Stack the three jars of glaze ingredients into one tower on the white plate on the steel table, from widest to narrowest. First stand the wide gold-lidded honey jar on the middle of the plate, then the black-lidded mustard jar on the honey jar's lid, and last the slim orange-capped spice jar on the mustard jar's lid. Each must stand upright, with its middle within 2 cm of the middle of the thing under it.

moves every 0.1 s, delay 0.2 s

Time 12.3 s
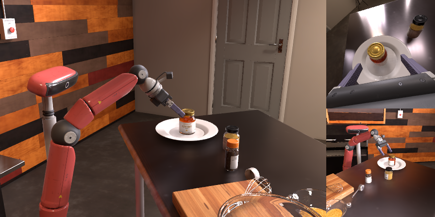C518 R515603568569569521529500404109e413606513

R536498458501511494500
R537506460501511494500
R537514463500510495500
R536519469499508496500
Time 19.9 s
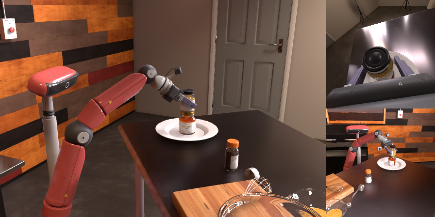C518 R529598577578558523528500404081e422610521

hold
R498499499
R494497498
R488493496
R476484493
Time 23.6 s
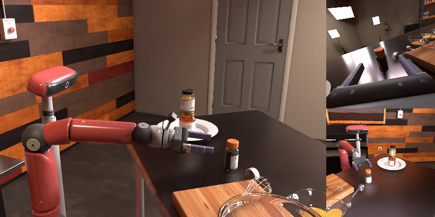C518 R540609498599511493493500400090e395604498

R521507499
R520506499
R518506498
R516505498
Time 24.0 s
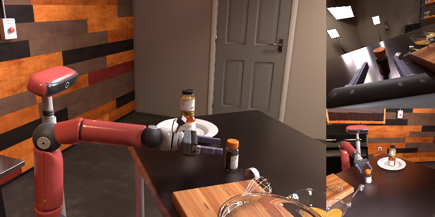C518 R548612498599511493493500400071e403604501

R515505498
R513504499
R512504498
R511503498
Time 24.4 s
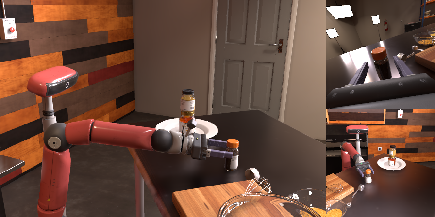C518 R557615498599512493493500400071e411605503

R509504498
R506502499e508502501
Re505501502
R500499501
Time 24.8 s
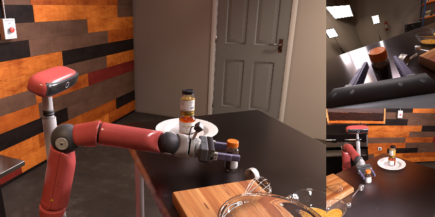C518 R562617497599511493493500400071e417606502

hold
hold
R499499500500500499460
R499499500500500499460
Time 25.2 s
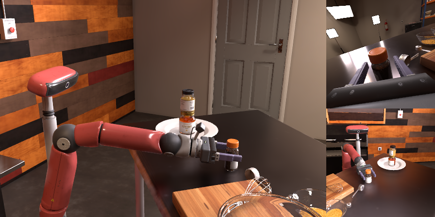C518 R563617497599511493493500400071e418606503

R499500499500500500460
hold
R498499500
hold
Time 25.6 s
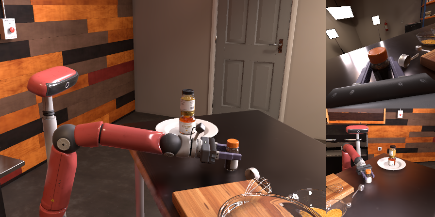C518 R563617497599510493493500400042e418606502

hold
R499495500
R498490501500499500500
R496484504500497500500
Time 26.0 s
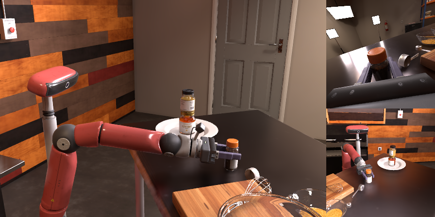C518 R563617498599511493493500400042e418606502

R493480506500496500500
R490474513500494500500
R487469519500492500500
R483462525500489500500
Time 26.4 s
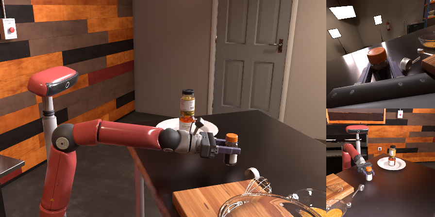C518 R562612499599511497497500400042e416606503

R480458531500485499500
R477456535500483499500
R476457537500482500500
R475459538500483500500
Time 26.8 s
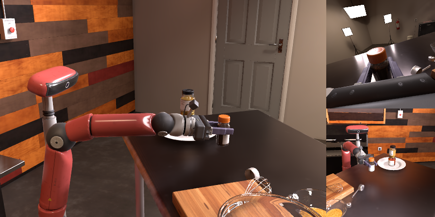C518 R556597510598511514514500401042e412605503

R476461539500483499500
R476463542500484499500
R477467544500485500500
R478471547500486500500
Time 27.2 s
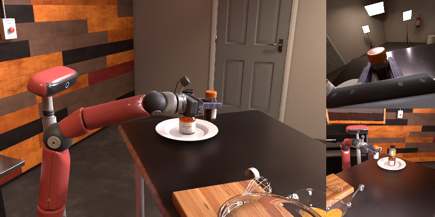C518 R545580526592511538539499408042e410605503

R480475550500488500500
R482481553501491499500
R485487553501493499500
R487492552500494500500
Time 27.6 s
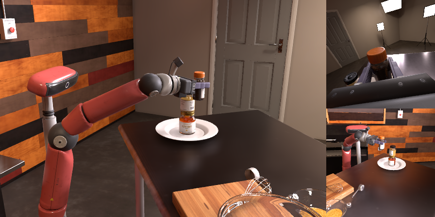C518 R536567547582511556557499418042e414606505

R488495548500496500500e507503517
R490499540500497500500
R491501531500497500500
R495504517
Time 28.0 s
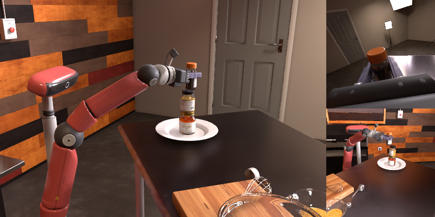C518 R531564569577511563563500423042e417607511

R496504509501499499500
R497502503
hold
hold
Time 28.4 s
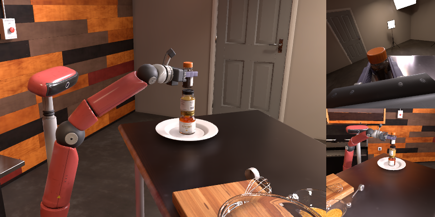C518 R528565579575510565566500424042e416607513

R499501499
R499503499
R499504499
R499504499500500500500
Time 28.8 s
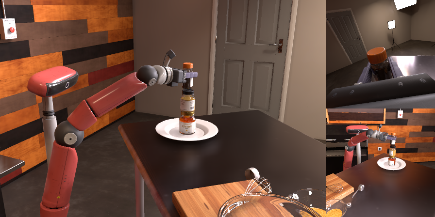C518 R528566579575510565566500425042e416607513

R499504499
R499504499
R499502499
hold
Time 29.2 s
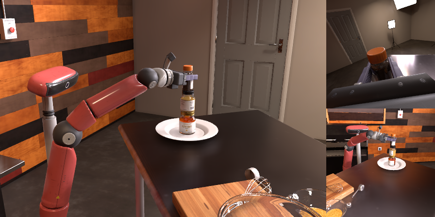C518 R529569579575510565566500425042e415606512

R499499499
hold
hold
hold
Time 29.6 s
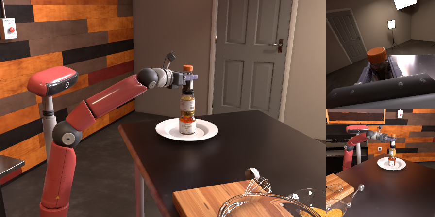C518 R529569579575510565566500425042e415606512

hold
R499499500
R499499500500500500540
hold
R499499499
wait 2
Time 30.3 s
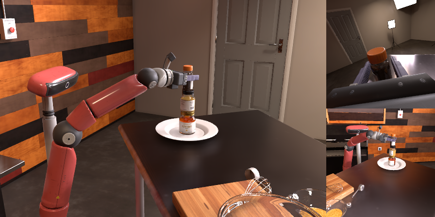C518 R529569579575510565566500425056e415606512

hold
R496498497
R492497494
R484494487
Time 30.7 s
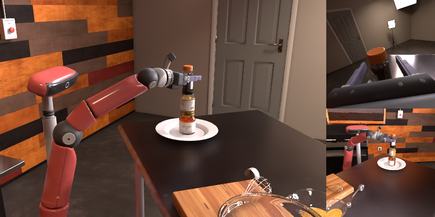C518 R529569579575511565566500425082e415606512

R475491480
R468488473
R465488471
R468489473
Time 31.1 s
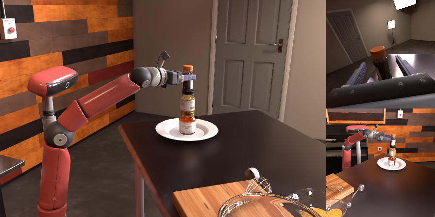C518 R521566572575510565566500425082e409605507

R473491477
R480494483
R487496489
R493497494
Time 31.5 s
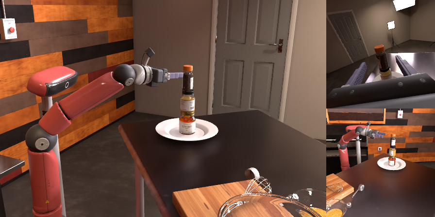C518 R509562561575510565566500424082e398604498

hold
hold
R499499499
hold
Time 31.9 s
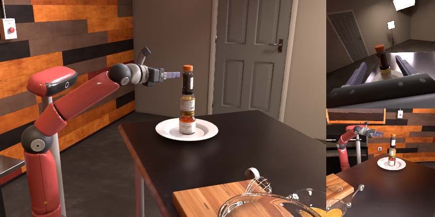C518 R506561559575510565566500425082e395605496

hold
hold
hold
hold
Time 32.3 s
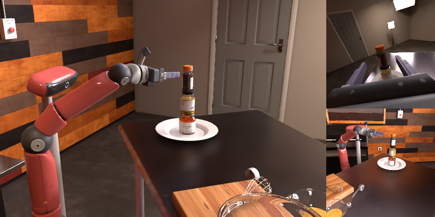C518 R506561559575510565566500425082e395605496

hold
hold
hold
hold
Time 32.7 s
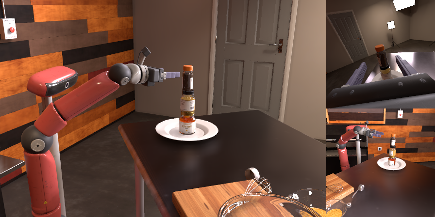C518 R506561559575510565566500425082e395605496

done
